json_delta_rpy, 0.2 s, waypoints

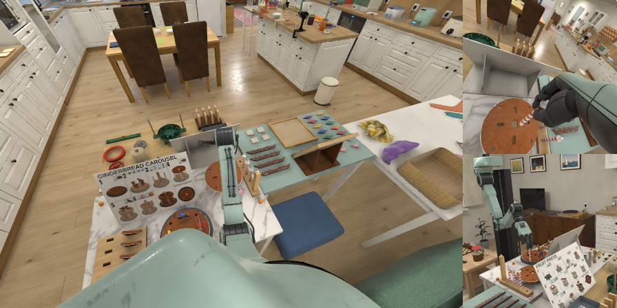R 385 545 255, -8 2 -100, 72 69 -5, 0, tips 20 48 148, 31 68 150, 8 66 149, -14 50 69. Base. Head 54 50. Camera 75 62 940, 38 52 -77, 81 -59 0

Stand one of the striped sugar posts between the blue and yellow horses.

{"arm": {"position": {"x": -59.6, "y": -16.9, "z": -1.2}, "rotation": {"roll": -0.8, "pitch": 2.2, "yaw": 5.2}, "thumb": {"thumb_x": 0.8, "thumb_y": 8.2, "thumb_z": -2.7}, "index": {"index_x": -1.5, "index_y": -5.4, "index_z": -1.8}, "middle": {"middle_x": -0.6, "middle_y": -3.0, "middle_z": -1.5}, "ring": {"ring_x": 0.0, "ring_y": 1.2, "ring_z": -1.0}}, "base": {"forward": 0.0, "left": -0.1, "turn_left": 0.0}}
